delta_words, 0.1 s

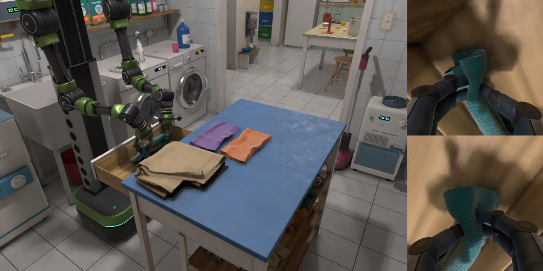R -340 835 1286, -18 98 13, -98 -17 -4, 4, tips 0 -11 142, 12 9 143, -12 11 144. L -242 836 1423, -17 98 12, 32 17 -93, 6, tips 0 10 142, 12 -12 145, -12 -13 145. Base. Camera 1638, -2 51 86, 100 3 0

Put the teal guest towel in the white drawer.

R right 20 down 17 near 15 tipaway 2 tipleft 3 close 4t500524486i500483492m500481491 L right 21 down 18 near 12 tipaway 2 tipleft 3 close 6t500477487i500521490m500521490 B500500500
